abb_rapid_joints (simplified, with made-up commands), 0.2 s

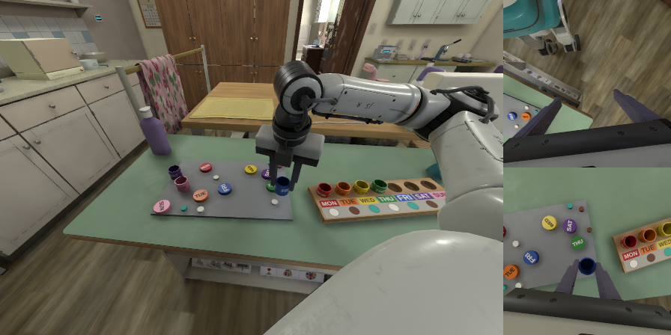R joints 99 63 -82 128 -87 105 117, 373 -285 1037, 13 -15 -98, -80 -60 -1, 39. L joints 130 55 -96 104 120 -110 54, 380 269 1183, 0 0 -100, 0 100 0, 128. Torso joints 384. Head -32 40. Camera 143 -45 1362, 65 -40 -64, -52 -85 0
T_ROB_R: MoveAbsJ [98.9,63.2,-82.1,128.4,-87.5,104.8,117.4], v10, fine, tool0;
T_ROB_R: g_MoveTo 39.2;
T_ROB_L: MoveAbsJ [129.7,55.0,-95.6,104.3,119.8,-109.9,53.6], v10, fine, tool0;
T_ROB_L: g_MoveTo 128.0;
Set_torso [383.5];
Set_head [-31.5,40.0];

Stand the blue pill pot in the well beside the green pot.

T_ROB_R: MoveAbsJ [98.5,73.5,-80.9,130.9,-87.6,106.2,113.7], v300, fine, tool0;
T_ROB_R: g_MoveTo 36.1;
T_ROB_L: MoveAbsJ [129.7,54.9,-95.7,104.3,119.7,-109.9,53.6], v10, fine, tool0;
Set_head [-31.4,40.1];
